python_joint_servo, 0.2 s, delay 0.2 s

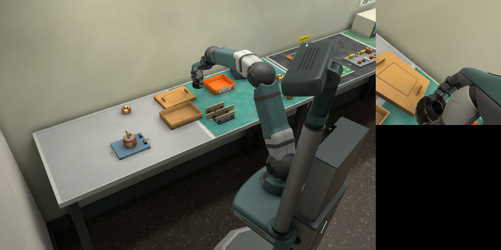R joints 20 29 80 34 1, 684 -216 948, 0 0 -100, 93 -36 0, 52, tips 15 12 124, 21 78 125, 3 79 125. Torso joints 476. Base. Camera -267 864 1868, 52 -56 -64, -73 -69 0
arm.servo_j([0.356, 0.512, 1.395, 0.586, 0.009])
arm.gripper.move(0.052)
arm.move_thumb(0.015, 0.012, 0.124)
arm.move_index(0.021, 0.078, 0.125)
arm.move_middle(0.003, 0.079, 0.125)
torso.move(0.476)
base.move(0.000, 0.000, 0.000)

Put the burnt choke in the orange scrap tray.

arm.servo_j([0.492, 0.630, 1.203, 0.658, 0.008])
arm.gripper.move(0.037)
arm.move_thumb(0.016, 0.040, 0.119)
arm.move_index(0.020, 0.060, 0.122)
arm.move_middle(0.004, 0.069, 0.123)
